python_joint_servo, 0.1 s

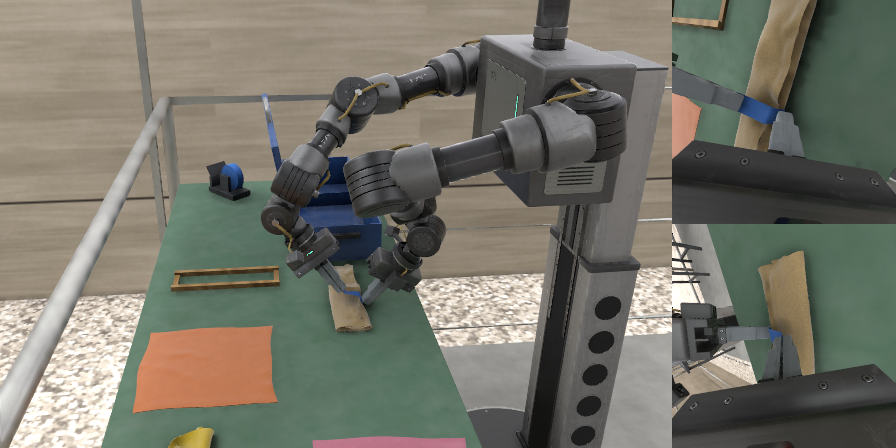R joints 85 -16 -138 47 -52 62 73, 474 23 50, -58 14 -80, 81 3 -58, 1. L joints 78 1 -127 119 -63 -63 117, 409 31 20, 53 -24 -81, -85 -9 -52, 0. Torso joints 779. Base. Camera 642 1306 786, -11 -90 -41, -99 13 0
right.servo_j([1.485, -0.275, -2.411, 0.818, -0.907, 1.089, 1.280])
right.gripper.move(0.001)
left.servo_j([1.367, 0.015, -2.211, 2.073, -1.094, -1.097, 2.035])
left.gripper.move(0.000)
torso.move(0.779)
base.move(0.000, 0.000, 0.000)

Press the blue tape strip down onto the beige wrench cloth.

right.servo_j([1.482, -0.278, -2.415, 0.813, -0.905, 1.092, 1.280])
right.gripper.move(0.000)
left.servo_j([1.367, 0.016, -2.211, 2.074, -1.093, -1.097, 2.034])
base.move(0.000, 0.000, 0.001)
